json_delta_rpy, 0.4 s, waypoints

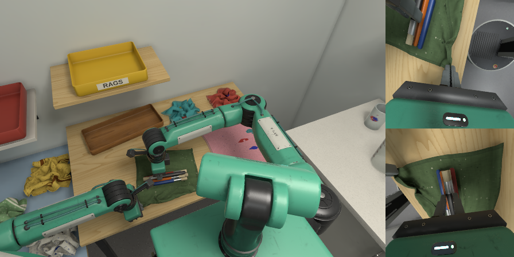R 479 64 46, 1 2 -100, 98 -19 0, 19. L 380 172 34, 17 -24 -96, -98 0 -18, 2. Base. Camera -68 157 921, 61 -27 -74, -39 -92 1

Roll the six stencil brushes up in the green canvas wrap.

{"right": {"position": {"x": -6.1, "y": -8.7, "z": 26.7}, "rotation": {"roll": 0.1, "pitch": -0.1, "yaw": 0.0}}, "left": {"position": {"x": -0.1, "y": 0.0, "z": 0.1}, "grip": 0.03}}
